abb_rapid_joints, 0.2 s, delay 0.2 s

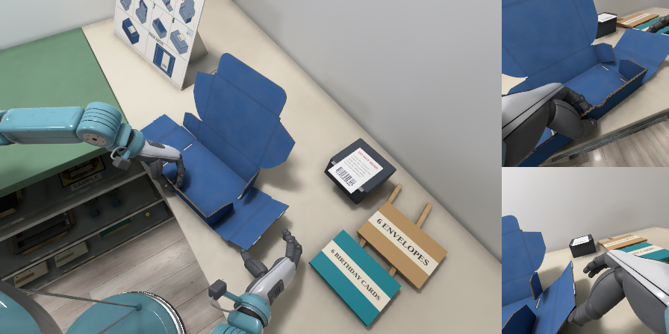R joints 3 29 -13 115 9 -36 86, 523 -205 55, 51 67 -53, 81 -58 4, 79, tips 13 0 124, 21 93 126, 4 93 125. L joints 51 32 -58 99 50 -66 51, 489 66 22, -30 -34 -89, -95 21 24, 0, tips 20 -39 123, 27 -52 123, 4 -51 122. Torso joints 286. Base. Camera 371 -274 644, 40 31 -86, 64 -76 2
T_ROB_R: MoveAbsJ [2.9,29.0,-13.5,114.7,9.1,-35.6,86.5], vmax, fine, tool0;
T_ROB_R: g_MoveTo 78.7;
T_ROB_R: Set_thumb [13.5,-0.3,123.8];
T_ROB_R: Set_index [21.4,93.3,125.7];
T_ROB_R: Set_middle [4.3,93.5,125.3];
T_ROB_L: MoveAbsJ [51.1,31.6,-58.3,98.6,50.1,-66.1,51.3], vmax, fine, tool0;
T_ROB_L: g_MoveTo 0.0;
T_ROB_L: Set_thumb [20.3,-38.7,122.9];
T_ROB_L: Set_index [26.9,-51.5,123.1];
T_ROB_L: Set_middle [4.4,-51.4,121.8];
Set_torso [286.0];
Set_base [0.0,0.0,0.0];

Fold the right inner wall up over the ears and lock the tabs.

T_ROB_R: MoveAbsJ [23.3,39.4,-27.7,98.6,48.2,-31.2,79.0], vmax, fine, tool0;
T_ROB_R: g_MoveTo 77.8;
T_ROB_R: Set_thumb [16.0,0.2,124.8];
T_ROB_R: Set_index [21.3,92.8,124.9];
T_ROB_R: Set_middle [4.3,93.6,125.3];
T_ROB_L: MoveAbsJ [50.6,31.3,-58.9,97.8,50.0,-65.9,50.8], vmax, fine, tool0;
T_ROB_L: Set_thumb [19.2,-67.5,108.7];
T_ROB_L: Set_index [20.2,-38.5,116.0];
T_ROB_L: Set_middle [4.6,-47.4,119.7];
